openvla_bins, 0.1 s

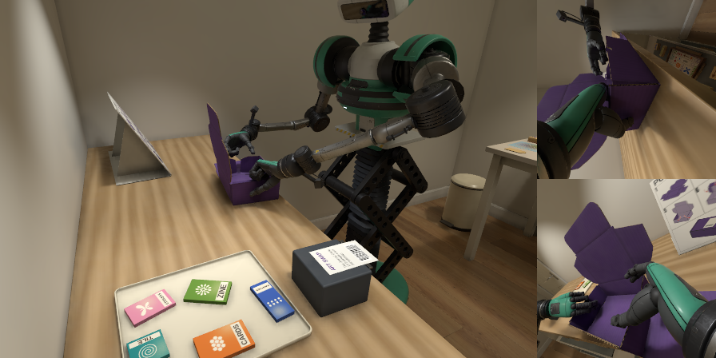R -105 -100 1183, 28 63 -73, -94 3 -34, 81, tips 15 -1 124, 23 94 125, 6 94 125, -9 40 66, -22 39 59. L -50 39 1014, -71 68 17, 25 48 -84, 3, tips 15 -38 123, 24 -56 123, 8 -56 123, -10 -44 56, -22 -42 51. Base. Camera 475, 1 -92 -39

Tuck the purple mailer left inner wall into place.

128 128 128 128 128 128 215 128 128 128 128 128 128 128 128 128 128 128 128 128 128 128 128 128 128 128 128 128 0 128 128 128 128 128 128 128 128 128 128 128 128 128 128 128 128 128 128
